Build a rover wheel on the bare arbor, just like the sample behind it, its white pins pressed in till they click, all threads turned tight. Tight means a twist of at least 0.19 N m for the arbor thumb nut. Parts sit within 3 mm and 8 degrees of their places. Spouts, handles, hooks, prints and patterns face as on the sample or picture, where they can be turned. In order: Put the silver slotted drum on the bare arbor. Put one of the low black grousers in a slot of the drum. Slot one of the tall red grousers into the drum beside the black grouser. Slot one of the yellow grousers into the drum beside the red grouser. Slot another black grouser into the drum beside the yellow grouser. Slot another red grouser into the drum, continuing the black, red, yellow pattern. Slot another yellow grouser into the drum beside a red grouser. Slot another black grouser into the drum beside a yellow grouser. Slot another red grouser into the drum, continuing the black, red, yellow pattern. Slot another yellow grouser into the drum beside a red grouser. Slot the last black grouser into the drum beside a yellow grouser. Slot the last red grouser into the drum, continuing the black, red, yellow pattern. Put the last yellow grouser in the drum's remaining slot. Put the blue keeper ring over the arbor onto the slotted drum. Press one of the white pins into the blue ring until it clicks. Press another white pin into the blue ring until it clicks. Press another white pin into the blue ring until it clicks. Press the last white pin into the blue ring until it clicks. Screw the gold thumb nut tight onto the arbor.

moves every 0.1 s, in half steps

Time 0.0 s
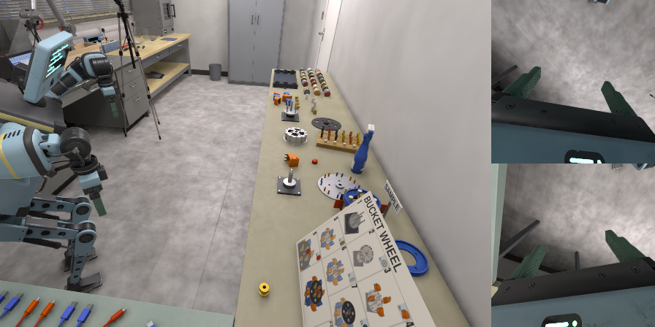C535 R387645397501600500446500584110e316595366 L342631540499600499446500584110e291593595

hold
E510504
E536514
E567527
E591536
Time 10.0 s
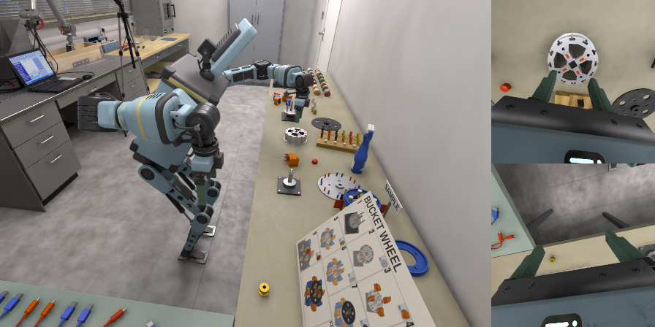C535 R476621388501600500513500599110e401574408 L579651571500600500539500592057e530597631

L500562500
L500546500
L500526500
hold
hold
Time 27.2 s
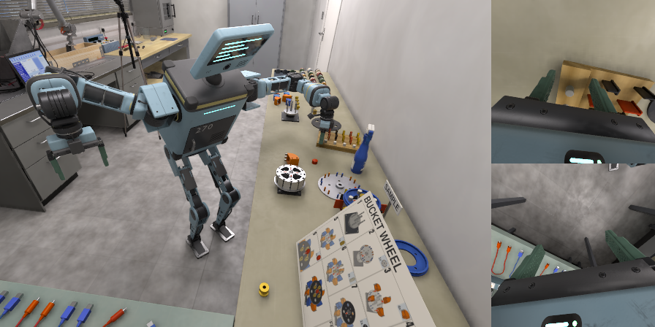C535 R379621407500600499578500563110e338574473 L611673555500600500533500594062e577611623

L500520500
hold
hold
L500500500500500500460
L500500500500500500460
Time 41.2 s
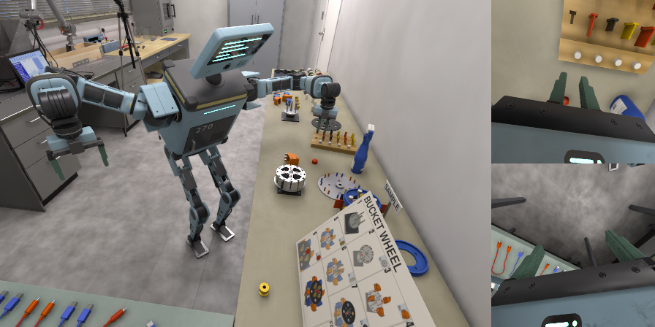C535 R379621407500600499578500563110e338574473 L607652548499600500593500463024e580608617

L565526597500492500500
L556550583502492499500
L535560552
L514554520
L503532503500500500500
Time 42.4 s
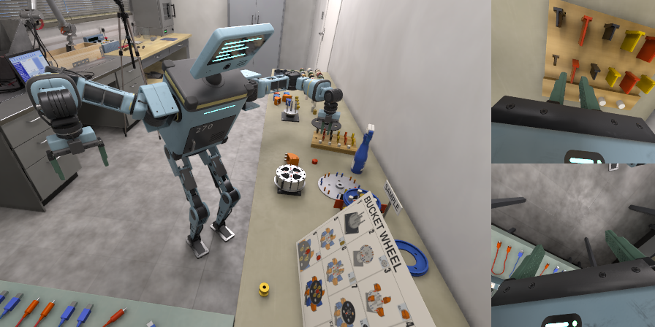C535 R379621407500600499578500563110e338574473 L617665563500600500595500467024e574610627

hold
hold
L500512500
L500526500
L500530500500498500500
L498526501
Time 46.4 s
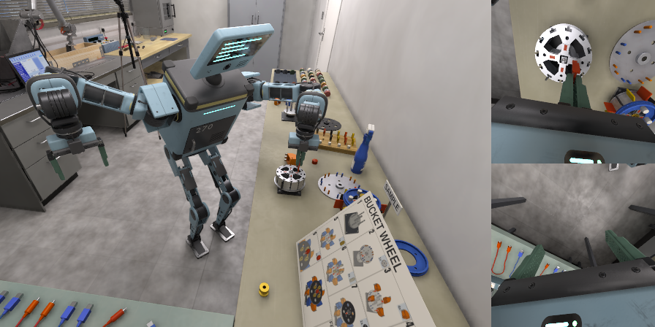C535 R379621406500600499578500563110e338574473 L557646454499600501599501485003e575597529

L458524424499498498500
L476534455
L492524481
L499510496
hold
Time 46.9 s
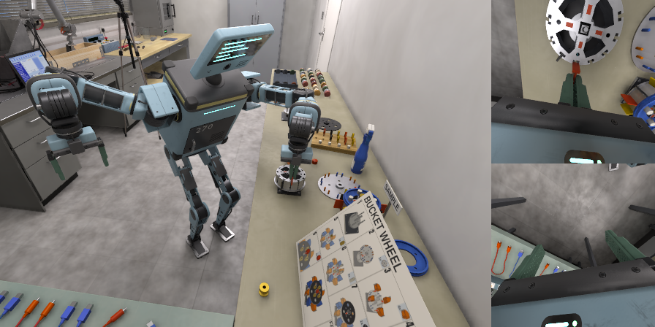C535 R379621407500600499578500563110e338574473 L550652443500600500599500486003e567600518

hold
hold
hold
L503500500500498500500
hold
L501500502
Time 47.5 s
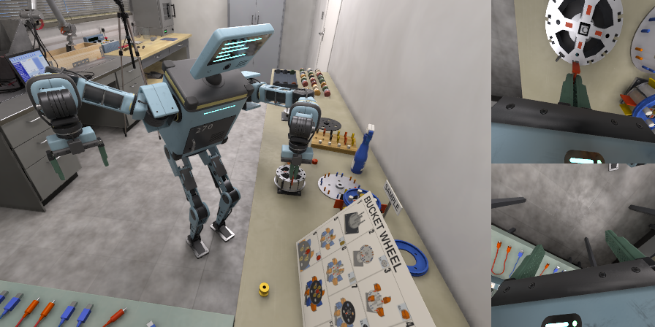C535 R379621407500600499578500563110e338574473 L550652443500600500599500487003e567601518

hold
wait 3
L500502500
L500504500
L500508500
L500510500
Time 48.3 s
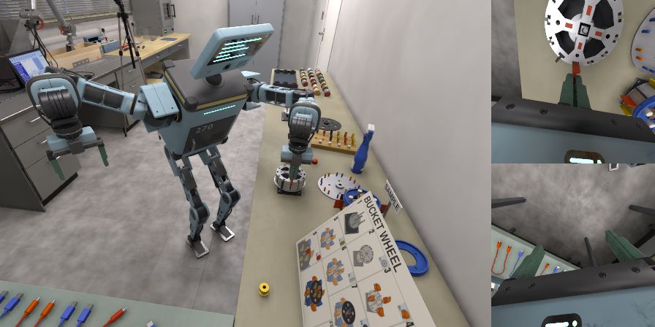C535 R379621407500600499578500563110e338574473 L550653443500600500599500487003e567601518

L500512500
L500512500
L500512500
L500512500
L500510500
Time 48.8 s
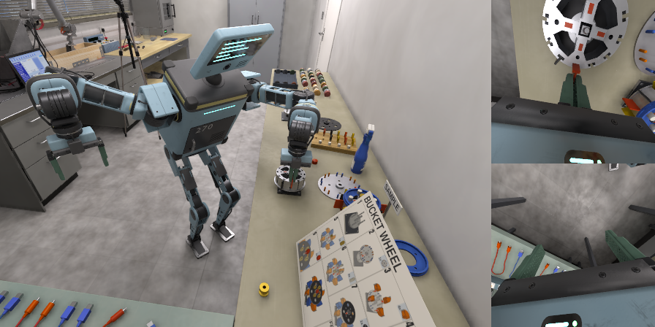C535 R379621407500600499578500563110e338574473 L550656443500600500599500487003e568603518

L500510500
L500510500
L500512500
L500512500
L500510500
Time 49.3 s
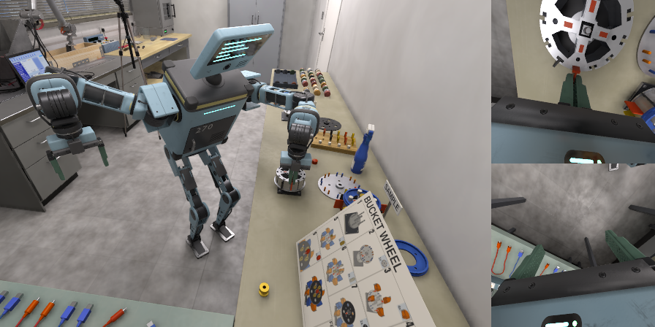C535 R379621407500600499578500563110e338574473 L550659443500600500599500487003e568605518

L500510500
L500512500
L500512500
L502510499e499496498
L502510499
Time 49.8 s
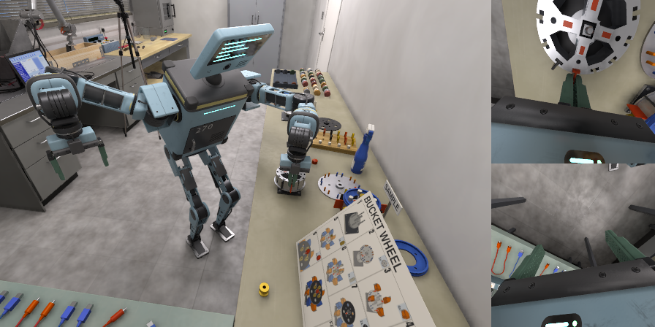C535 R379621406500600499578500563110e338574473 L550662443500600500599500487003e568605518

L500510500
L498512501
L500508500
hold
hold
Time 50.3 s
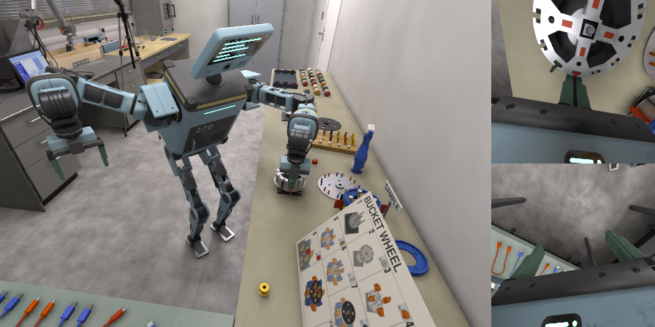C535 R379621407500600499578500563110e338574473 L550664443500600500599500487003e568606518

L500500500500500500510
hold
hold
hold
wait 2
L501472502
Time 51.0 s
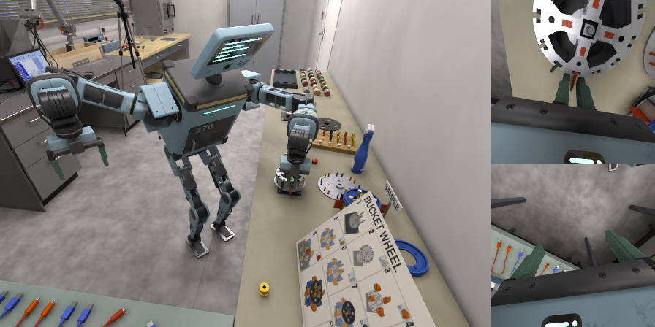C535 R379621407500600499578500563110e338574473 L550664443500600500599500487013e568606518

L508446509
L532438541500502500500
L555450576500504500511
L575470597500506500500e566480596
L581490604
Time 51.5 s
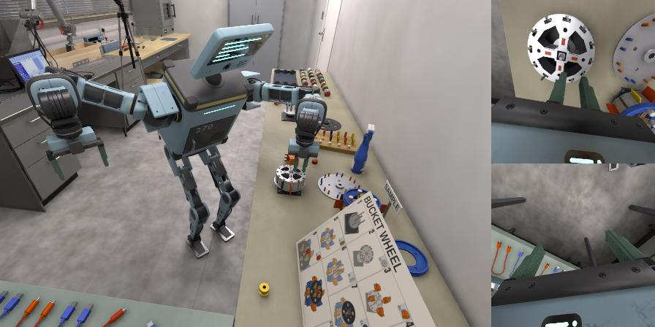C535 R379621407500600499578500563110e338574473 L561652457500600500599500484024e578600532

L581500607501504502500
L581502607501506502500
L581500607500506500500e536504613
L581500607502504499500e525500612
L581500607503504500500e517506608
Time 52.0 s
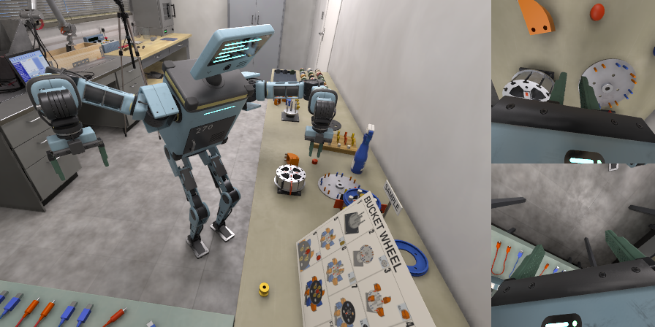C535 R379621407500600499578500563110e338574473 L583652486500600500598500480024e590602563

L581498604501506502500e508508607
L581502607500506500500e502510602
L582500606502504499500e495506595
L581502607502504499500
L581500607502506499500
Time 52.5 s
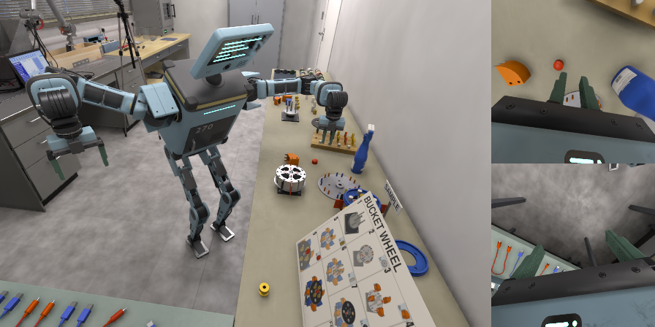C535 R379621407500600499578500563110e338574473 L605652515500600500597500475024e590604591

L581500607
L581500604500504500500
L582500606500506500500
L579504606502506499500
L572526596502504499500
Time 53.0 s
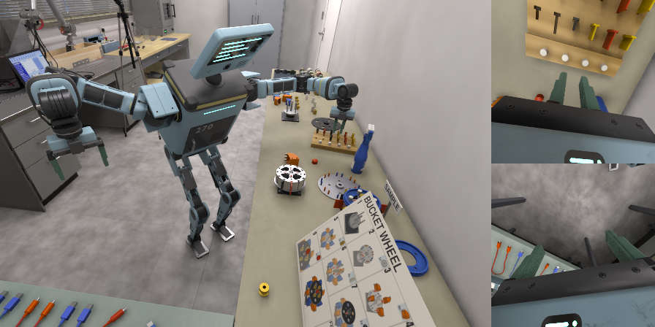C535 R379621407500600499578500563110e338574473 L627652545500600500595500470024e585607608

L562550581500504500500
L538560549
L517556520
L505534503502500499500
hold
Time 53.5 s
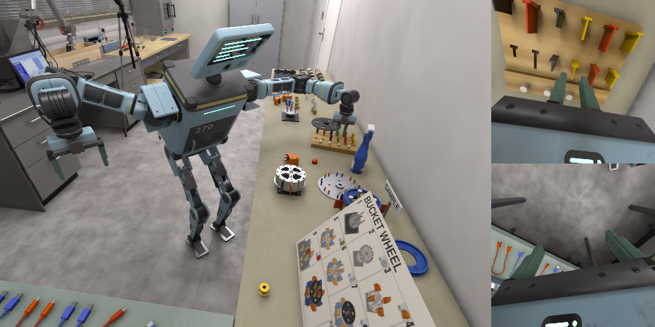C535 R379621406500600499578500563110e338574473 L637665557499600500595500468024e583610612

L499500498
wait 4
L499500498
hold
hold
hold
L500514500
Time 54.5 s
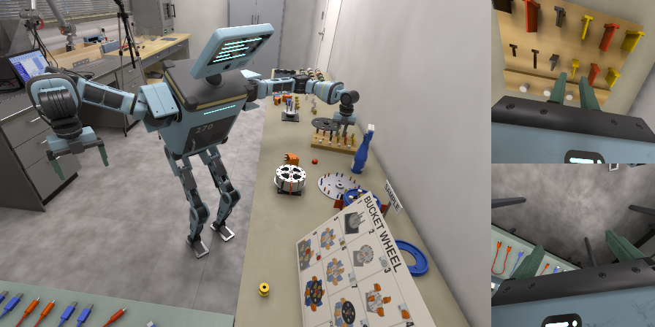C535 R379621407500600499578500563110e338574473 L636665556500600500595500468024e583610612

L501526502
L501530502
L500526500e503496500
L500516500
hold
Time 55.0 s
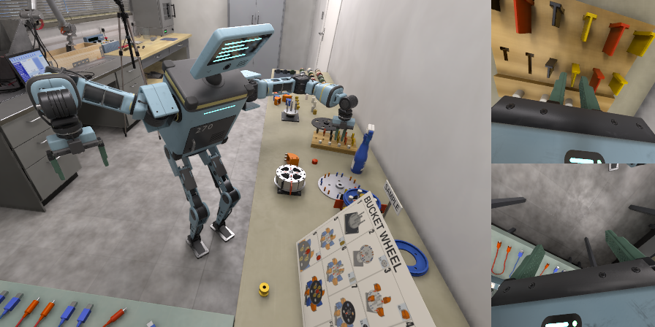C535 R379621407500600499578500563110e338574473 L636671556500600500595500468024e583610612

hold
L500500500500502500500
hold
hold
L500498500500500500476
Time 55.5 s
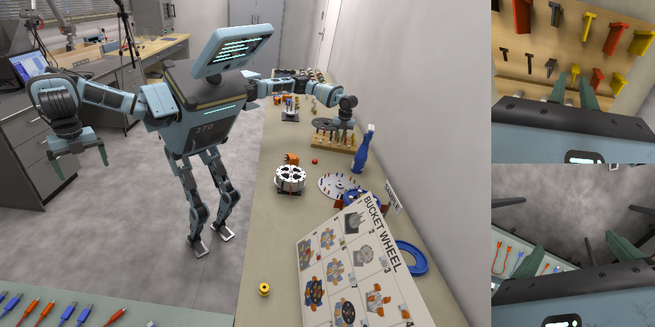C535 R379621407500600499578500563110e338574473 L636671557500600500595500467024e583610612

hold
L500500500
hold
hold
hold
L500474500
